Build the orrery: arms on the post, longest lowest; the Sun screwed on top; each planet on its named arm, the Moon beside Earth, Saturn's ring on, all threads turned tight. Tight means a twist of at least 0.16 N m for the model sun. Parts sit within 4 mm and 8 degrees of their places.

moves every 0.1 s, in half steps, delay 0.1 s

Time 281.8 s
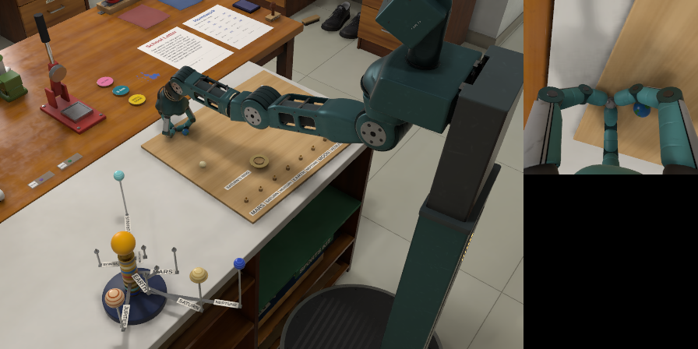C543 R434791604497600502568503427012t500486636i512507636m488507636e501727551

R498464501
R500460500
R500462500
R502470499
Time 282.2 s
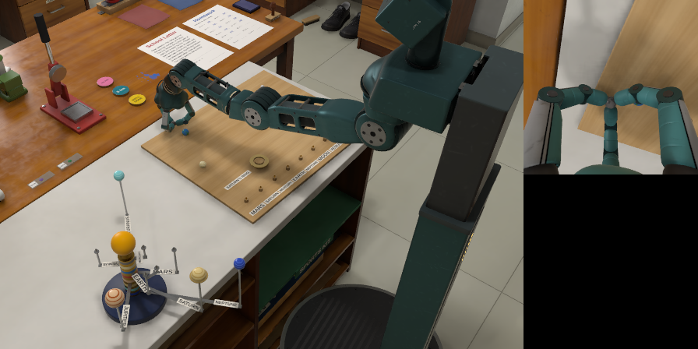C543 R434784604497600502568504427012t500486636i512507636m488507636e501728551

R500482500
hold
hold
B499500501
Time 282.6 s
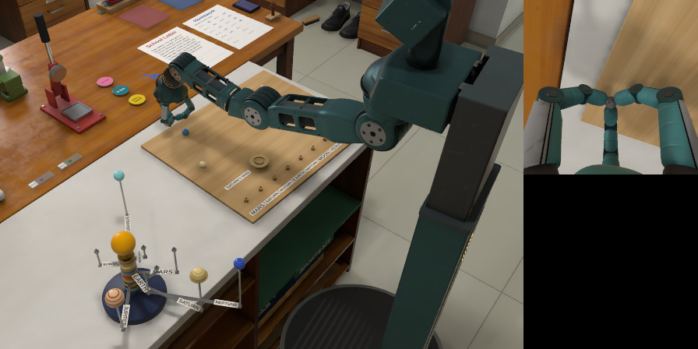C543 R434780604497600502568504427012t500486636i512507636m488507636e501728551

B496500510
B489500528
R501498496500498500500 B483499546
R499496492 B478499559
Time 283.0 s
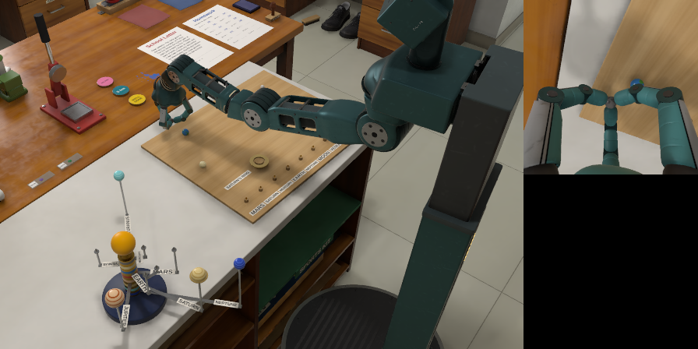C543 R432781599497600502570503429012t500486636i512507636m488507636e501728548

B476499562
B477499558
B482499547
B489499530
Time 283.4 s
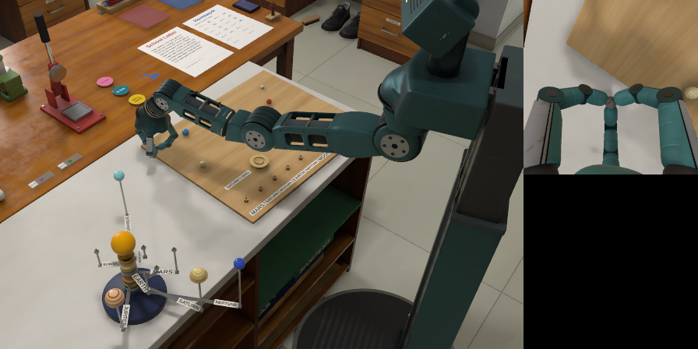C543 R425780565497600502582503443012t500486636i512507636m488507636e501728528

R498504504
R499504506
R501502506
hold
